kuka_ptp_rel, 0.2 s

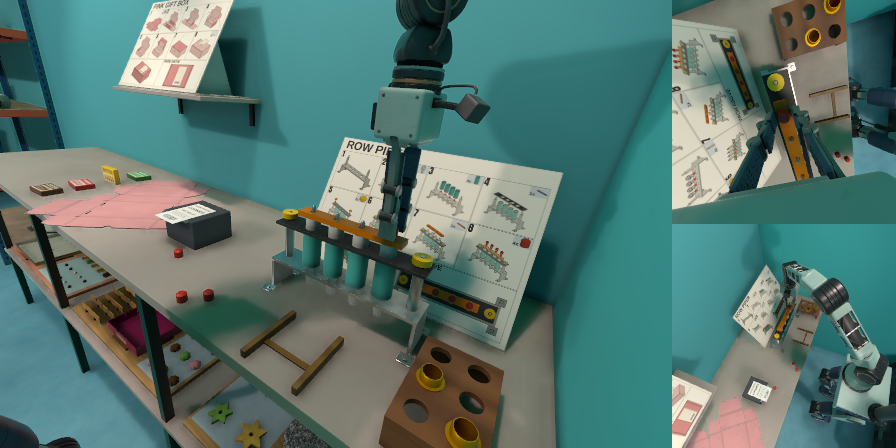R joints 13 40 -32 86 23 60 41, 495 -309 1001, 1 0 -100, -100 1 -1, 30. Torso joints 399. Base. Camera 89 -453 1165, 79 48 -39, 54 -83 8

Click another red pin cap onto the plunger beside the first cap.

PTP_REL {A1 -0.63, A2 -1.35, A3 -0.59, A4 -0.72, A5 -0.96, A6 2.43, A7 0.89}
GRIP(33.7)
